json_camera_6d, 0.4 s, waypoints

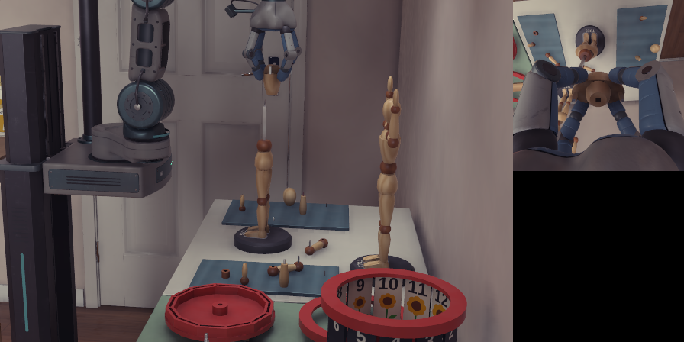R 36 -224 1760, -1 97 26, 82 -14 55, 48, tips 0 -34 157, 33 0 157, 0 34 157, -34 0 157. Base. Camera 631, 1 -97 -25
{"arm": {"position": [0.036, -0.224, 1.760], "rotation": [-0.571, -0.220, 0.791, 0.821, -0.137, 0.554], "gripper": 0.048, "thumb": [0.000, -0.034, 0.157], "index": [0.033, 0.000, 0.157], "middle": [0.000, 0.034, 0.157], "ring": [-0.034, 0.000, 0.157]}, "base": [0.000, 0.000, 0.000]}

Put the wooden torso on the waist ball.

{"arm": {"position": [0.020, -0.215, 1.730], "rotation": [-0.571, -0.218, 0.791, 0.821, -0.132, 0.556], "gripper": 0.034, "thumb": [0.000, -0.027, 0.155], "index": [0.022, 0.000, 0.154], "middle": [0.000, 0.023, 0.153], "ring": [-0.023, 0.000, 0.153]}, "base": [0.000, 0.000, 0.000]}
